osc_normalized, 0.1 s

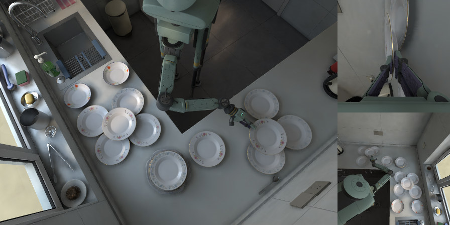R 489 636 876, 22 94 -28, -7 -27 -96, 4. Base. Camera 942 307 2053, -28 -16 -95, -37 93 -5

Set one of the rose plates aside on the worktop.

[0.145, -0.061, 0.018, -0.005, 0.008, -0.064, 1.00, 0.000, 0.000, 0.000]
